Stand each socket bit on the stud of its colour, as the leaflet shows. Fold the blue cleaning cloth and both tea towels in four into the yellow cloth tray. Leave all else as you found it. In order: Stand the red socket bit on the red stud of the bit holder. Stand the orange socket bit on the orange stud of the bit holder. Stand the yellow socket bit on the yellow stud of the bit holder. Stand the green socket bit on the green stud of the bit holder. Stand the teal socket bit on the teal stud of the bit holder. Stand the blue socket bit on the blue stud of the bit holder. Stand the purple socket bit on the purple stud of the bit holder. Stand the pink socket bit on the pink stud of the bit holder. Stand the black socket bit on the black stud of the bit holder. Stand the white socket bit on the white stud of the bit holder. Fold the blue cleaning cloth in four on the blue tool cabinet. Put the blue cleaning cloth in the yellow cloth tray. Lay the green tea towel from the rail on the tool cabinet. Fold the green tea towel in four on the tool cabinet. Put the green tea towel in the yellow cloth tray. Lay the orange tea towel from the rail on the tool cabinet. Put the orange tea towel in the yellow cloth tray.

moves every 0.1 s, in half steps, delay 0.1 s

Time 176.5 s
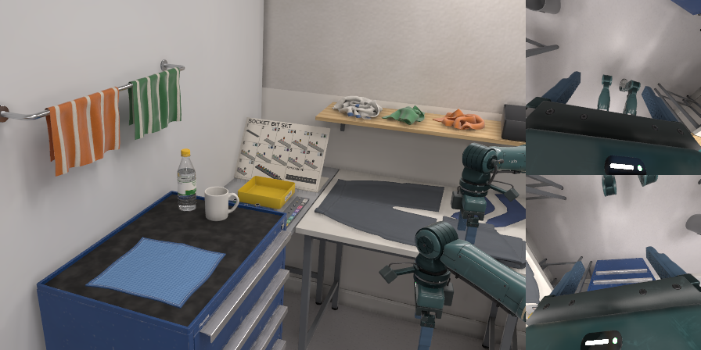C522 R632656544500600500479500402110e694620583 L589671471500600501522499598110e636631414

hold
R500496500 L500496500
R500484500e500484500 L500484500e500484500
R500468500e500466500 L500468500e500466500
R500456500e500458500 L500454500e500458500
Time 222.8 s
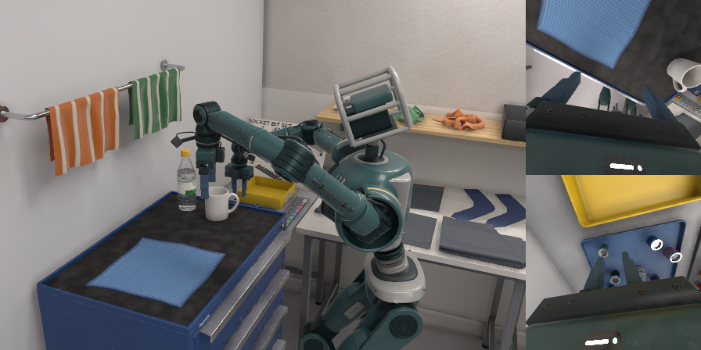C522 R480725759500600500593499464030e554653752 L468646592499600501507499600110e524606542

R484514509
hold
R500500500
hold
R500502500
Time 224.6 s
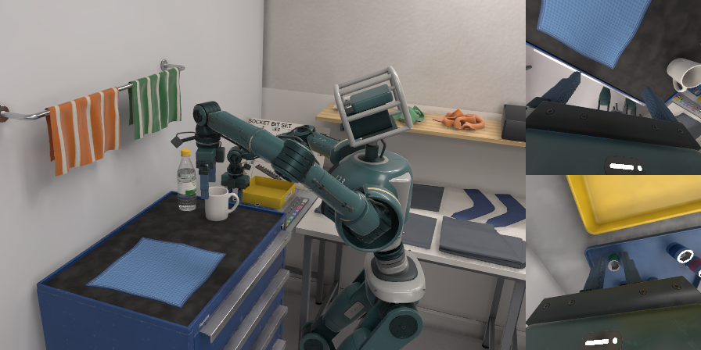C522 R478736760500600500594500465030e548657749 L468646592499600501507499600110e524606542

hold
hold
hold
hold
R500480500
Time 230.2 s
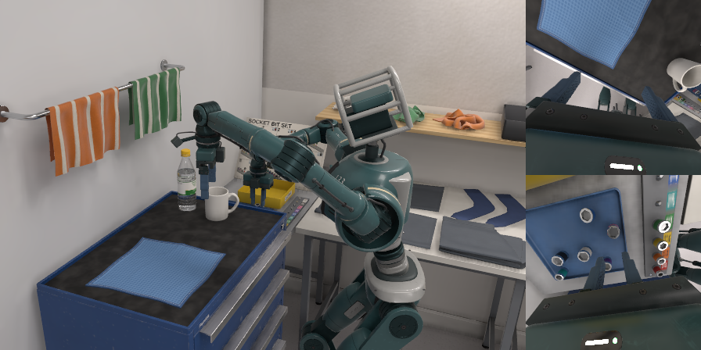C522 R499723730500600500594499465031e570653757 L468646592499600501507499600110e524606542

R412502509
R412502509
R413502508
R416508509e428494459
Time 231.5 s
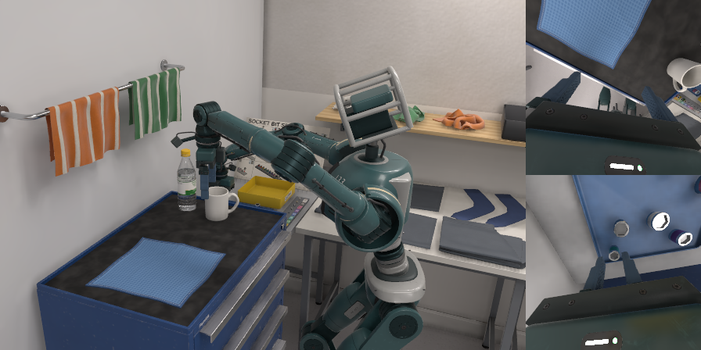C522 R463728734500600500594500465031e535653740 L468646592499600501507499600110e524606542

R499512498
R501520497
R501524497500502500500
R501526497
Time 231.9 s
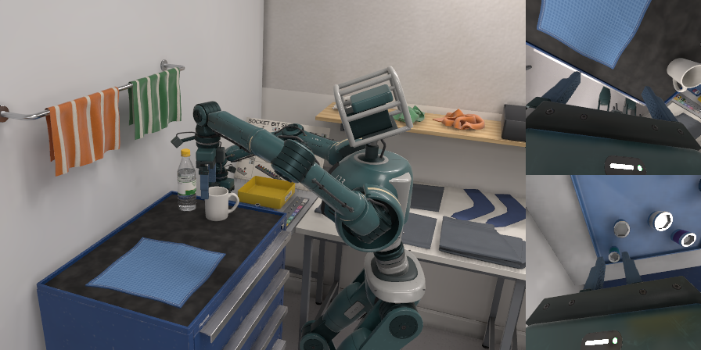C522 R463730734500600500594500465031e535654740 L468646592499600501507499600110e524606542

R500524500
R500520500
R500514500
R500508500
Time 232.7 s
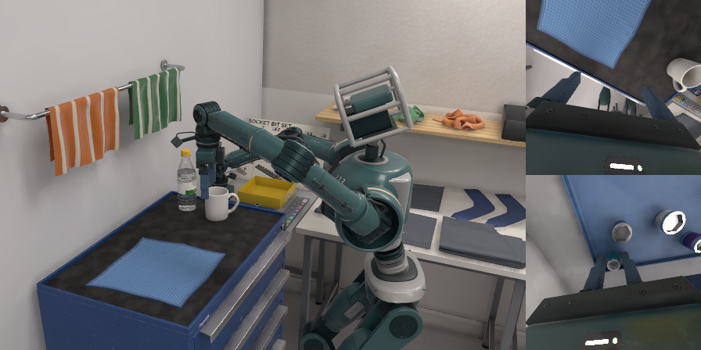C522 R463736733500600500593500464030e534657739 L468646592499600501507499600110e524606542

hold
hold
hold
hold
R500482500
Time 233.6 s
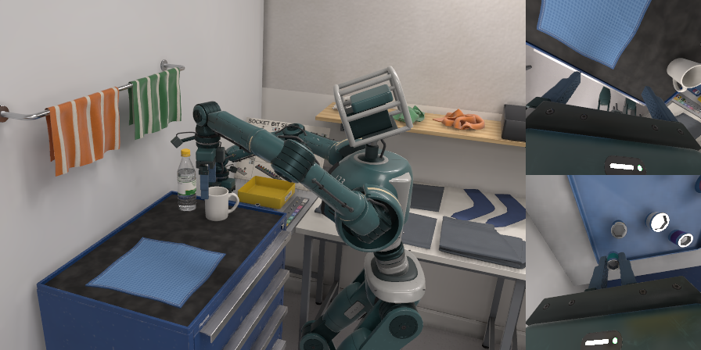C522 R465728733500600500594500465020e536654741 L468646592499600501507499600110e524606542

R564478500
R577494504
R582500506
R582502506e572498532
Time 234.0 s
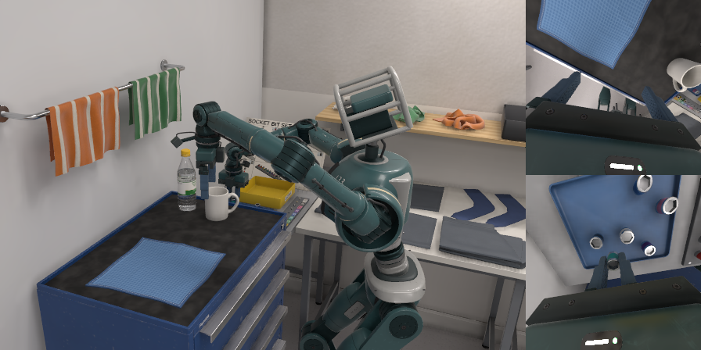C522 R479723734500600500594500465020e549651749 L468646592500600501507499600110e524606542

R582502506
R582500506
R584502505
R582502506
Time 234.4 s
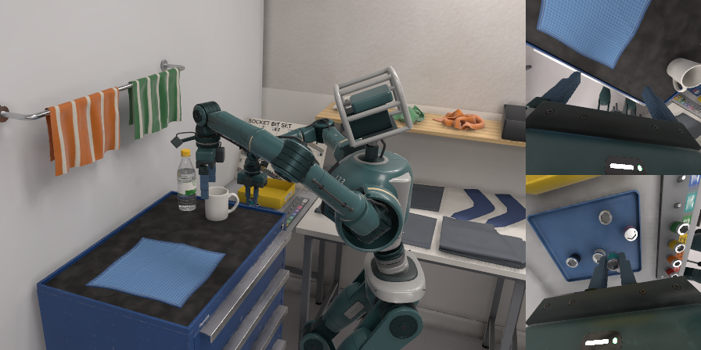C522 R498723735500600500594500465020e566652756 L468646592500600501507499600110e524606542

R581500507
R582500506
R582502504
R577510504
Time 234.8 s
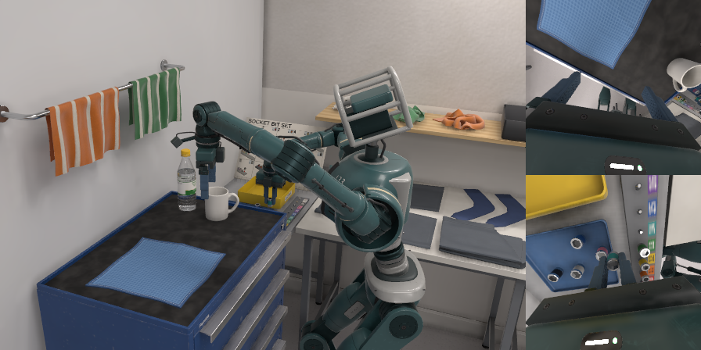C522 R516724736500600500594500465020e585657758 L468646592500600501507499600110e524606542

R569518502
R549526499
R529526496
R514516497
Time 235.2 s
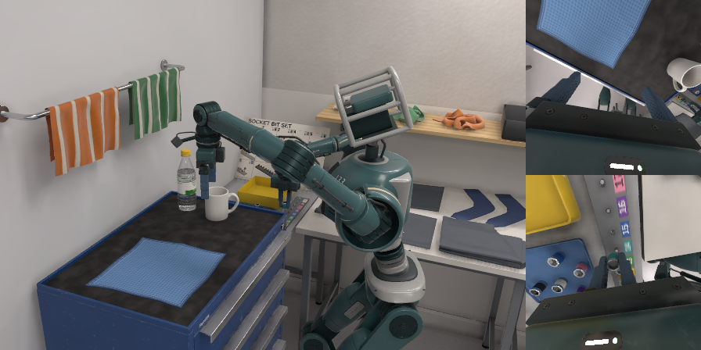C522 R529728736500600500594500465020e600661757 L469646592499600501507499600110e524606542

hold
R500500500
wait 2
R500502500
R500506500
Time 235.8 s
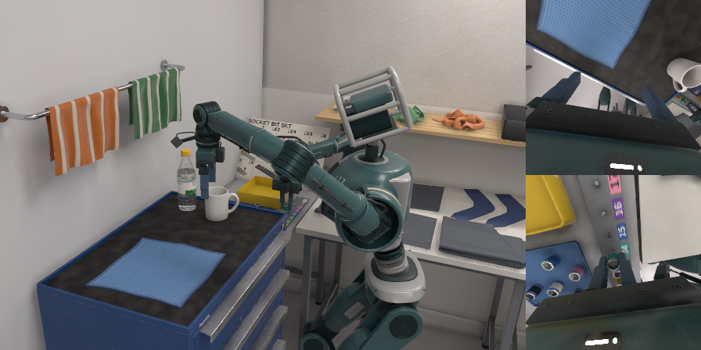C522 R530729736500600500594500465020e601661756 L468646592499600501507499600110e524606542

R500510500e502508499
R499514498
R499514498
R502514499500502500500
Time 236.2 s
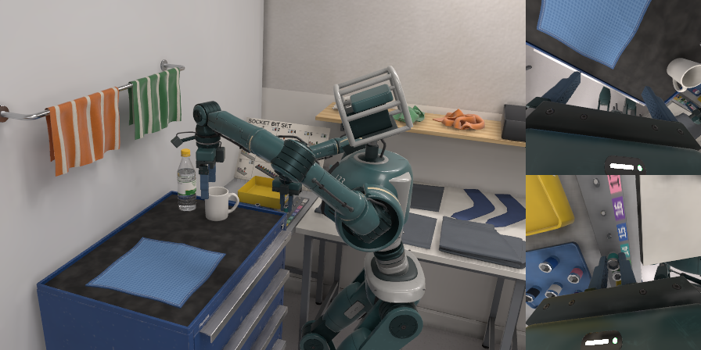C522 R530732735500600500594500465020e601662756 L468646592499600501507499600110e524606542

R500514500
R500514500
R500512500
R500508500
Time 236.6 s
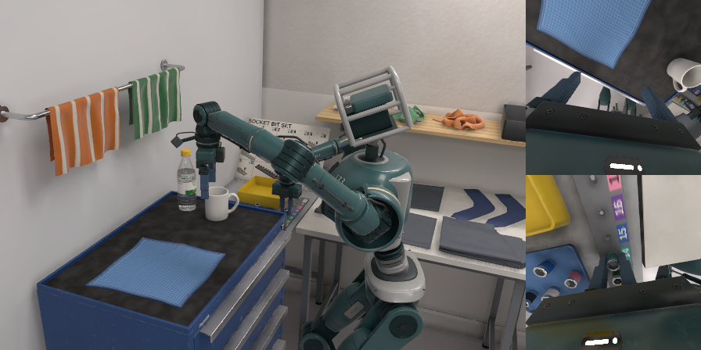C522 R530735735500600500593500464020e600661757 L468646592499600501507499600110e524606542

hold
hold
R500506500500500500512
hold
hold
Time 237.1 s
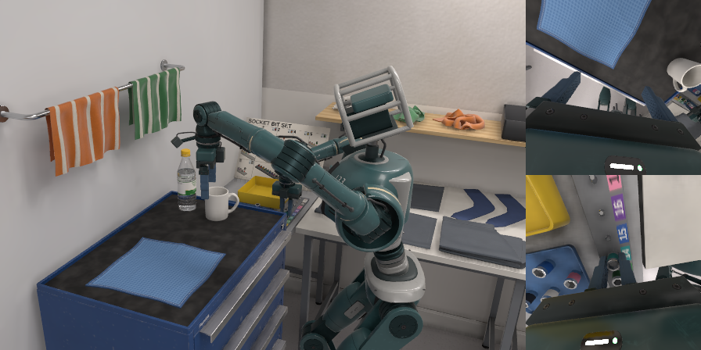C522 R530735735500600500593500464020e600661757 L469646592499600501507499600110e524606542

R500502500
hold
hold
R500482500
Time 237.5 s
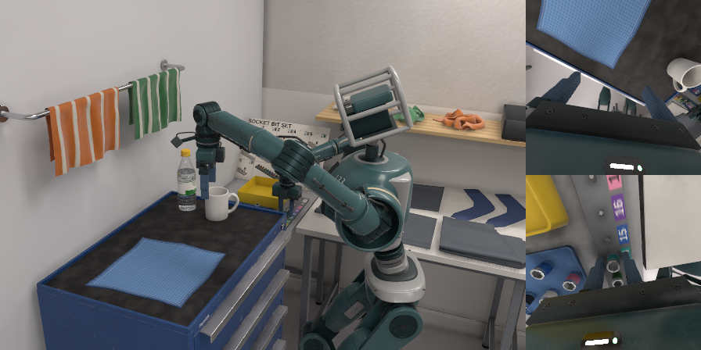C522 R530736735500600500593500464032e599661757 L468646592499600501507499600110e524606542

R498462501
R490446503500498500500
R479442507
R458458516
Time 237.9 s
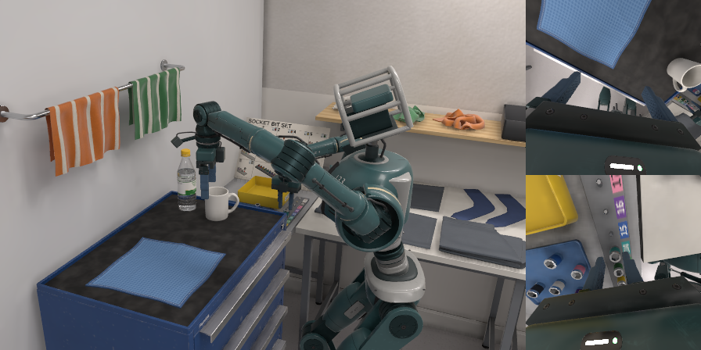C522 R529727736500600500594500465032e600661756 L469646592499600501507499600110e524606542

R440482528
R429496536
R428502539
R430510538
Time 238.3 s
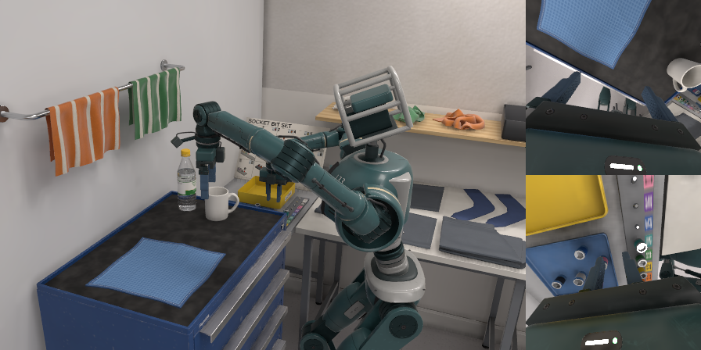C522 R515723742500600500594500465032e590658758 L468646592499600501507499600110e524606542

R432516534
R448520526
R466522516
R483514507
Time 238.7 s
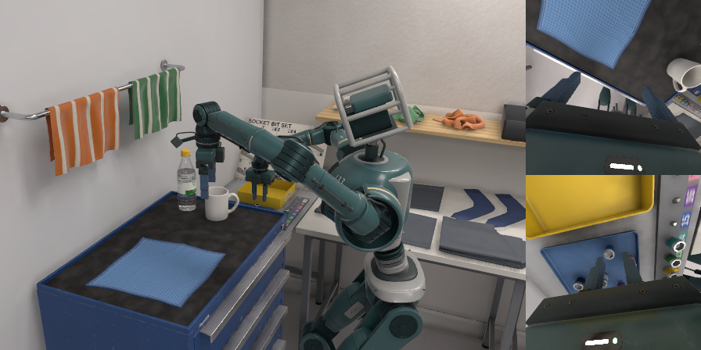C522 R502727749501600500594499465032e576655758 L468646592499600501507499600110e524606542

hold
R500500500
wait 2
R502506499
R502512499
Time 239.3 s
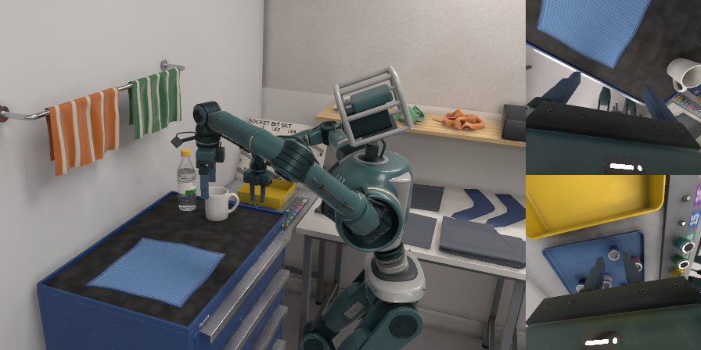C522 R501728749500600500594500465032e573655757 L468646592499600501507499600110e524606542

R500518500
R500522500500502500500
R500526500
R500526500
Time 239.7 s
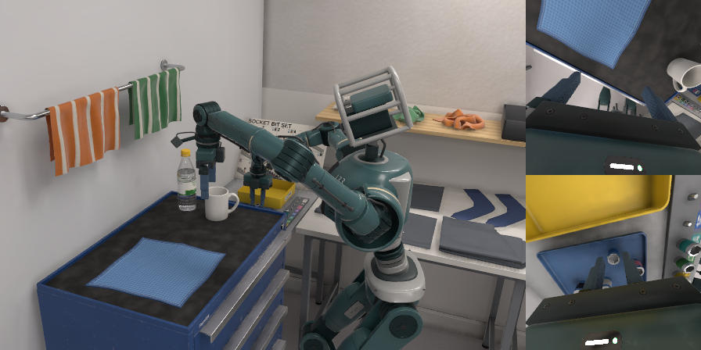C522 R501732749500600500593500464032e573655757 L468646592499600501507499600110e524606542

R500520500
R501512502
R500506500
R500502500
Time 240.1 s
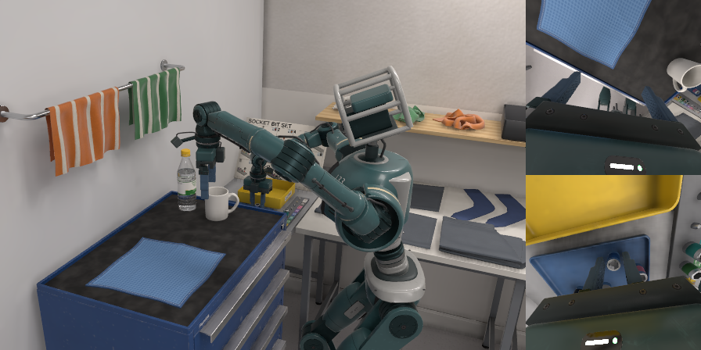C522 R501736749500600500593500464032e571656757 L468646592499600501507499600110e524606542

hold
R500500500
R500500500500500500468
hold
hold
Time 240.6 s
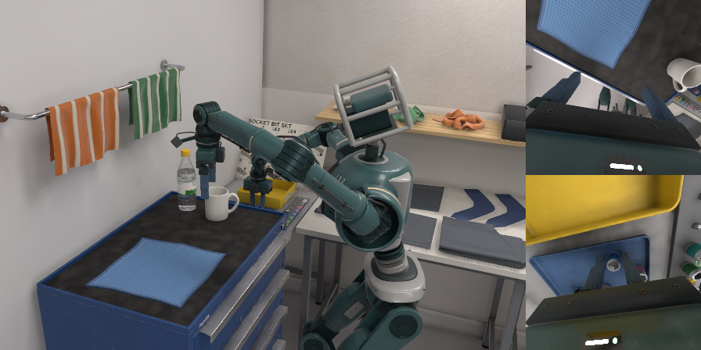C522 R501736749500600500593500464027e571656757 L468646592499600501507499600110e524606542

hold
hold
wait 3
R500480500
R500460500
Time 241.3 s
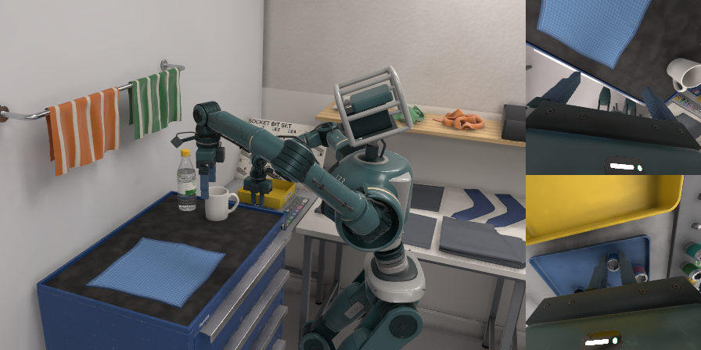C522 R501736749500600500593500464021e571656757 L468646592499600501507499600110e524606542

R502438499
R508426498500498500500
R528438494
R551460489
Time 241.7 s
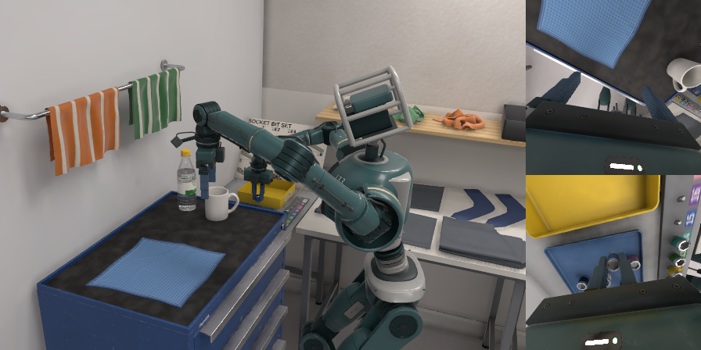C522 R502724749500600500594500465021e575655758 L468646592499600501507499600110e523606542

R568480486
R578496485e575524496
R583504485e581532490
R581510486e579534487
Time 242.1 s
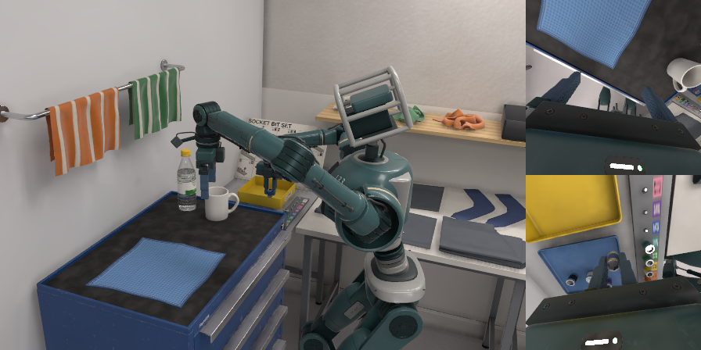C522 R516718746499600500594501465021e590658758 L468646592500600501507499600110e524606542

R569526488
R555544493
R535546497
R518540499
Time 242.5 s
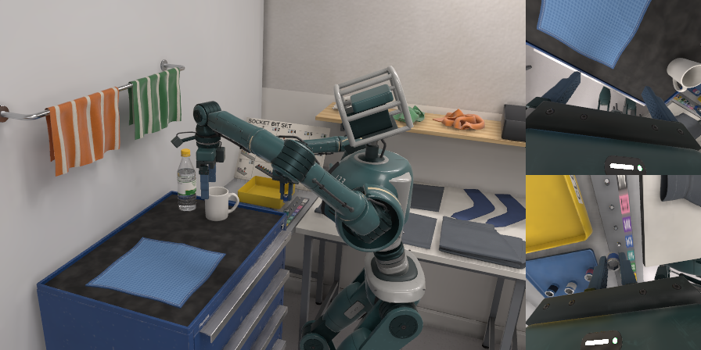C522 R531724744500600500594500465021e605664755 L468646592499600501507499600110e524606542

R507522501
hold
R500500500
hold
hold
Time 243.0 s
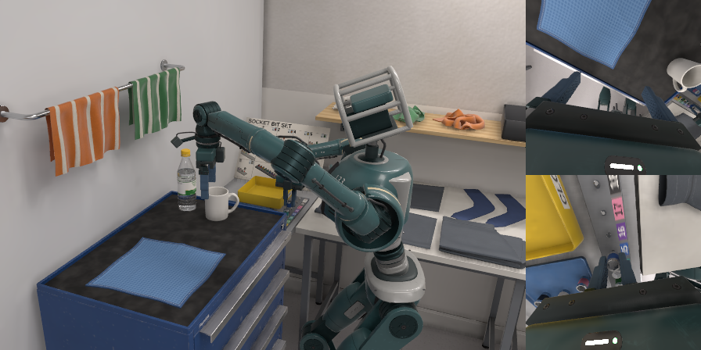C522 R534729744500600500594500465021e607664754 L468646592499600501507499600110e524606542

R500502500
R500506500
R500510500
R500512500
R500514500500502500500
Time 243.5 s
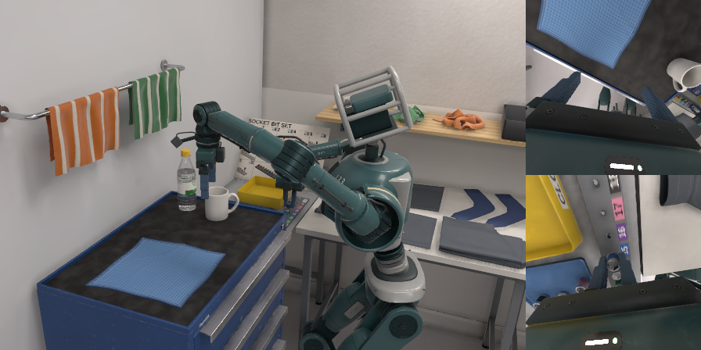C522 R534731744500600500594500465021e607664755 L468646592499600501507499600110e524606542

R500514500
R500514500
R500514500
R500510500
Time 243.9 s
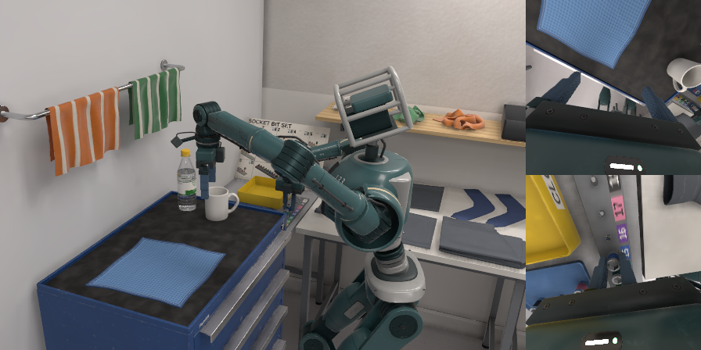C522 R534734744500600500593500464021e606663755 L468646592499600501507499600110e524606542

R500508500
hold
hold
R500508500500500500512
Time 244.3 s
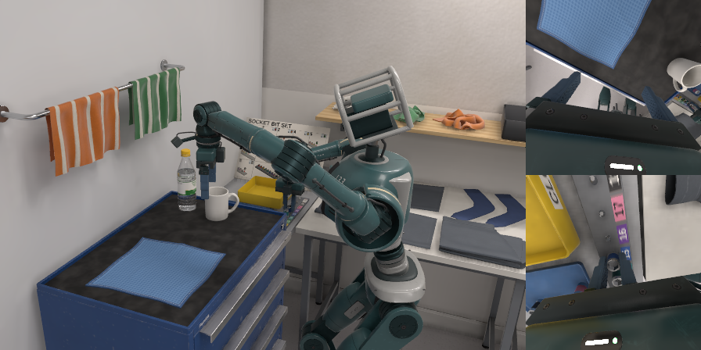C522 R534735744500600500593500464021e606663755 L469646592499600501507499600110e524606542

hold
hold
hold
hold
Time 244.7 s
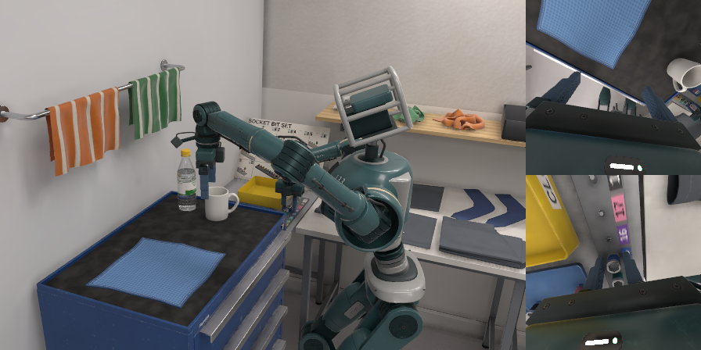C522 R534736744500600500593500464033e606663755 L468646592499600501507499600110e524606542

hold
hold
R500482500
R500460500e507508496
R495442498500498500500e505510497
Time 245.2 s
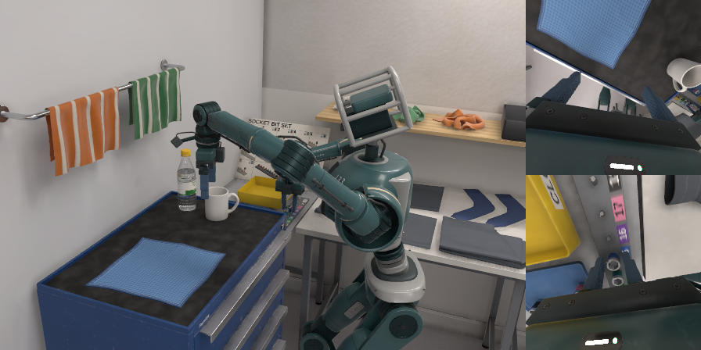C522 R534733744500600500593500464033e606663755 L468646592499600501507499600110e524606542

R486434496
R467448488
R447470477
R435488467
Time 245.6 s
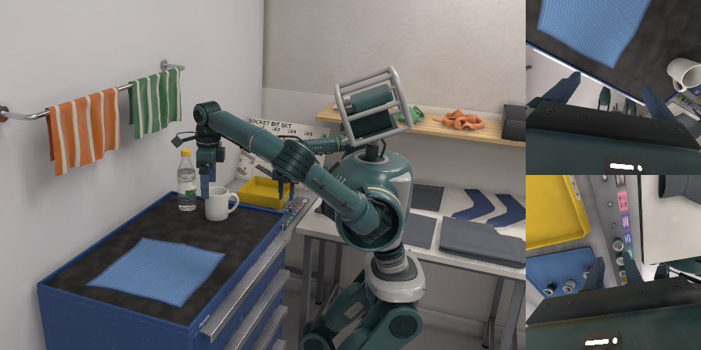C522 R528721742500600500594500465033e604663755 L469646592499600501507499600110e523606542

R430498458
R430502454
R427502453
R428504455
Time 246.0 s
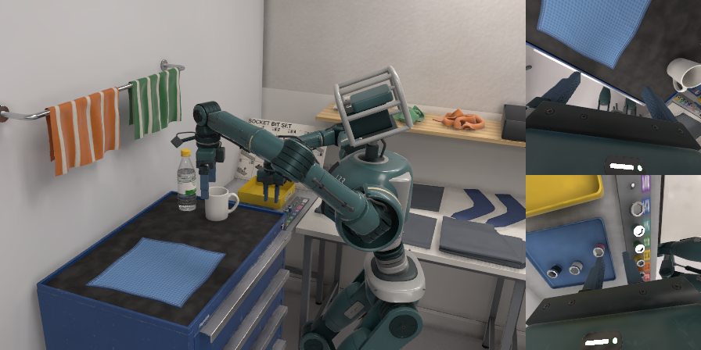C522 R513720733500600500594500465033e585657758 L468646592499600501507499600110e524606542

R429506456
R435514464
R441522475e431482481
R458530489e448488483
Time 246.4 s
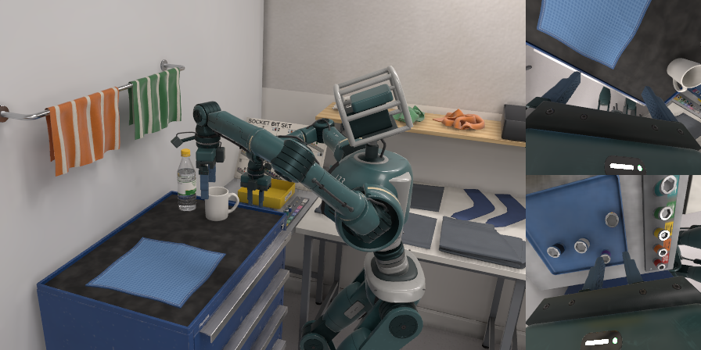C522 R498723724500600500594500465033e566652756 L468646592499600501507499600110e524606542

R473530501e469502489
R488520502
hold
hold
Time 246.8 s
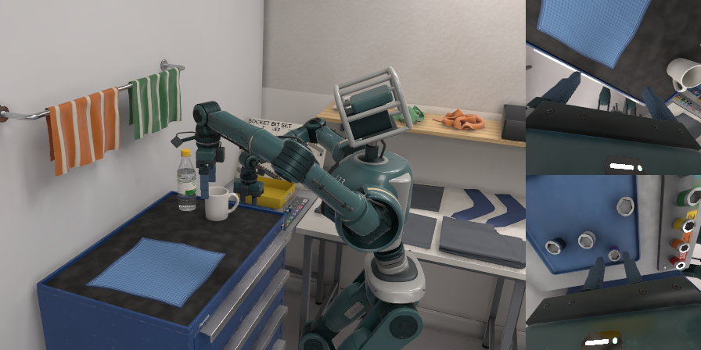C522 R492728724500600500594500465033e558651753 L468646592499600501507499600110e524606542

R500504500
R501510502
R501518502
R498522501
R498524501499502498500
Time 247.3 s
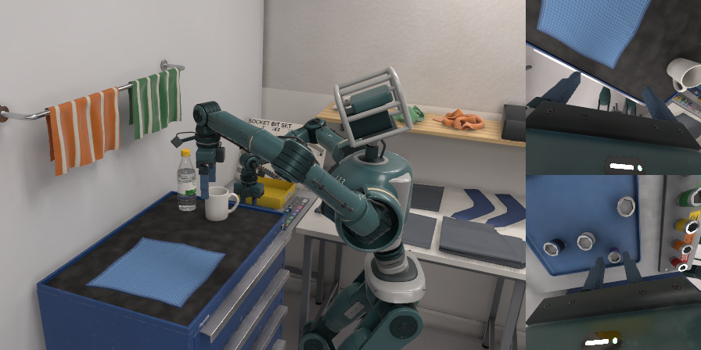C522 R492730724500600500594500465033e557652753 L468646592499600501507499600110e524606542

R500524500
R500520500
R500514500
hold
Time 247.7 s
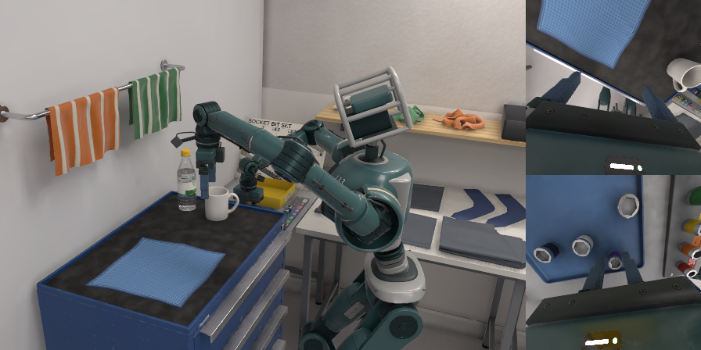C522 R492735724501600500593499464033e556653752 L468646592499600501507499600110e524606542

hold
hold
R500500500500500500467
hold
hold
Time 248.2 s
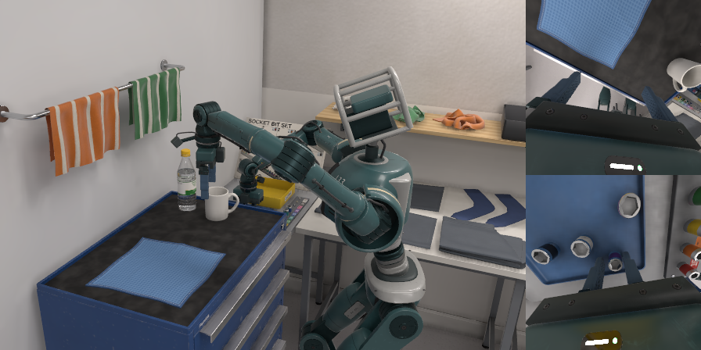C522 R492736724501600500593499464029e555653752 L468646592499600501507499600110e524606542

hold
hold
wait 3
R501482502
R501460502
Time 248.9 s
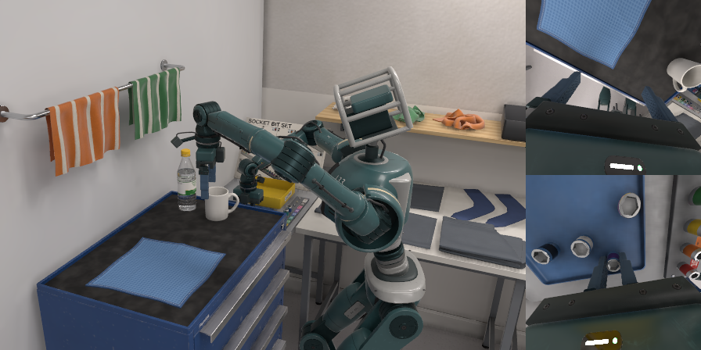C522 R492736724501600500593499464022e555653752 L468646592499600501507499600110e524606542

R502436499499498503500
R509426500
R528438510
R545460521
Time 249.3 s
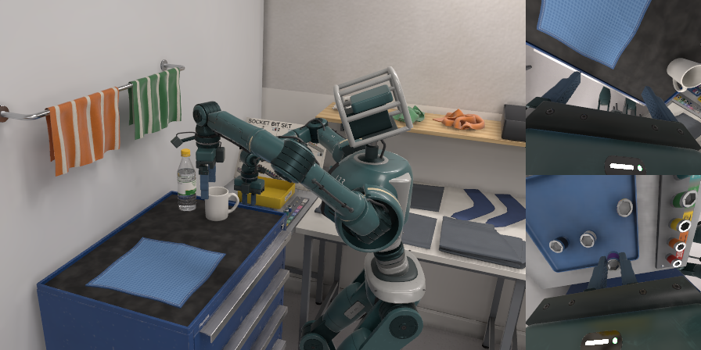C522 R493724724499600499594501465022e560651754 L468646592499600501507499600110e524606542

R560482536
R567496548
R572502554
R572502554
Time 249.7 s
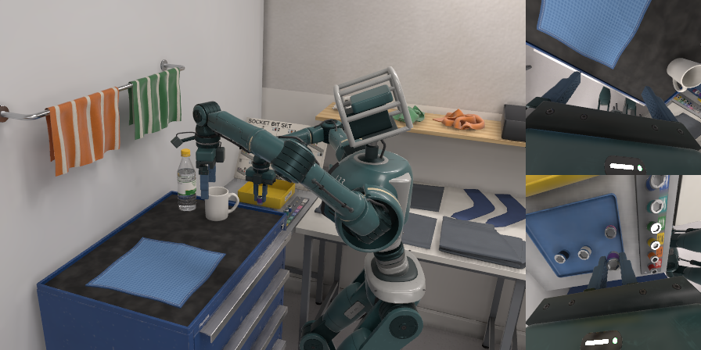C522 R506718731499600499594500465022e576654758 L468646592500600501507499600110e524606542

R570502553
R570502553502500499500
R570504553
R568508550e576532482
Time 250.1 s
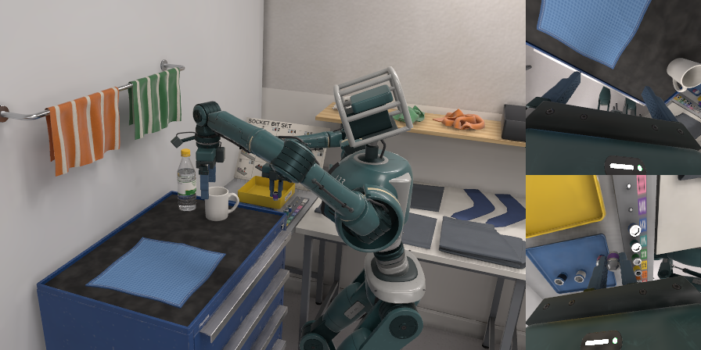C522 R521719743499600500594500465022e595660757 L468646592500600501507499600110e524606542

R559526539
R546542527
R533546514
R518540504
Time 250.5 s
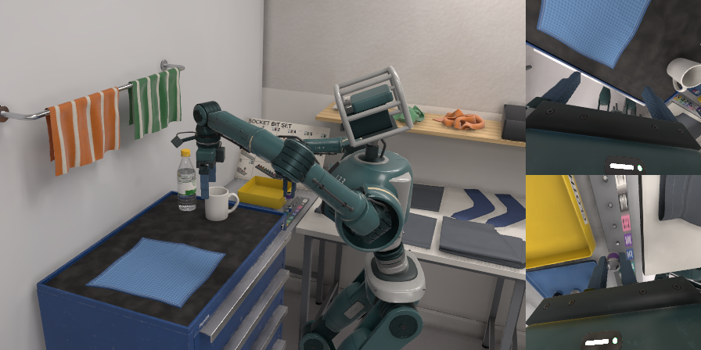C522 R534724752500600500594500465022e609666754 L468646592499600501507499600110e524606542

R507524501
hold
hold
hold
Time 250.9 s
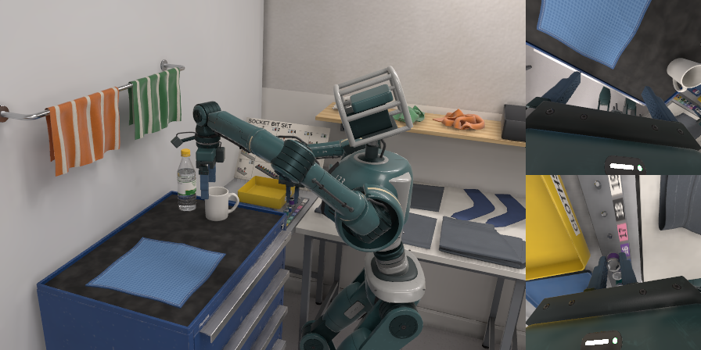C522 R537730753500600500594500465022e611666753 L468646592499600501507499600110e524606542

R499502498
R501506497
R502512499
R502516499500502500500
R500516500e500504500
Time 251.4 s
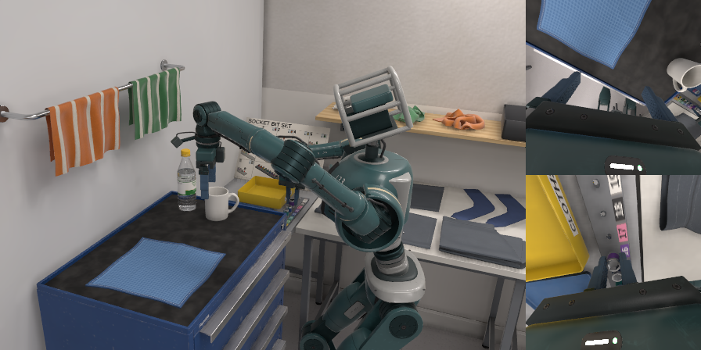C522 R537732752500600500594500465022e611665753 L468646592499600501507499600110e524606542

R500516500e497508499
R500514500
R500510500
hold
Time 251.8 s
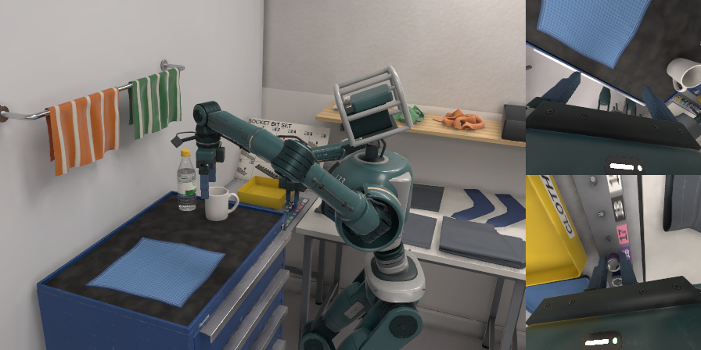C522 R537735752500600500593500464022e611666753 L469646592499600501507499600110e523605542

hold
hold
R501506502500500500512
hold
R500504500
